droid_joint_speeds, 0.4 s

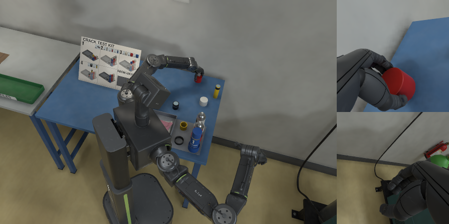R joints 100 83 -86 120 75 -72 40, 481 -347 212, 0 0 -100, 100 0 0, 27, tips 13 20 104, 17 59 105, 3 59 105, -10 59 102, -23 61 92. L joints 93 44 -117 56 83 -38 37, 690 395 47, 0 0 -100, -97 -24 0, 42, tips 13 -15 104, 17 -69 105, 3 -69 105, -11 -64 102, -23 -65 92. Torso joints 696. Base. Camera -258 -655 1356, 36 52 -78, 86 -50 6

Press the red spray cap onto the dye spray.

[0.00, -0.01, 0.00, -0.01, 0.00, 0.00, 0.00, 0.67, 0.000, 0.000, 0.000, 0.000, 0.000, 0.000, 0.000, 0.000, 0.000, 0.000, 0.000, 0.000, 0.000, 0.000, 0.000, 0.47, 0.28, -0.15, 1.05, -0.41, -0.25, 0.52, 0.67, 0.000, -0.004, -0.003, 0.000, 0.000, 0.000, 0.000, 0.000, 0.000, 0.000, 0.000, 0.000, 0.000, 0.000, 0.000, -0.001, 0.000, 0.000, 0.000]
